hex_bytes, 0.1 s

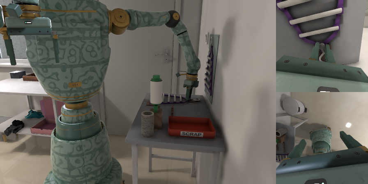R -314 76 589, 0 100 0, -94 0 -35, 110. L 312 391 1140, -7 100 5, 58 0 81, 18. Base. Camera 416, 0 30 96, 100 1 0

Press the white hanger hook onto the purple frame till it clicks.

8008008008008008000007FF7FC817800800800FFF800800800
